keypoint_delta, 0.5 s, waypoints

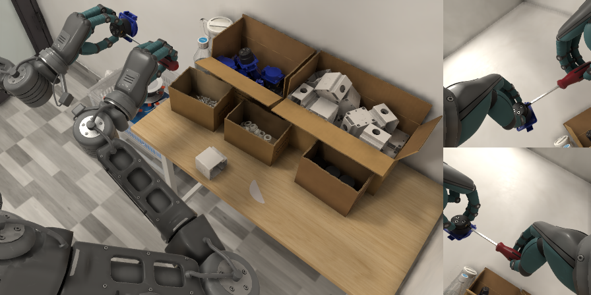R -124 554 646, 47 44 77, 23 -90 37, 18, tips 15 31 123, 21 64 125, 4 64 125, -12 62 121. L -242 550 747, 65 33 68, -23 94 -24, 27, tips 14 -25 124, 23 -67 125, 6 -68 125, -11 -44 56. Base. Camera 1579, 0 80 60, 100 0 0

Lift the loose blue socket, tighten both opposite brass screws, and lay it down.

R517460522462556456464593456t502530487i499481493m500492497r501496499 L497542492519405523497430499t504480495i499510497m500509497r500500500 B500500500
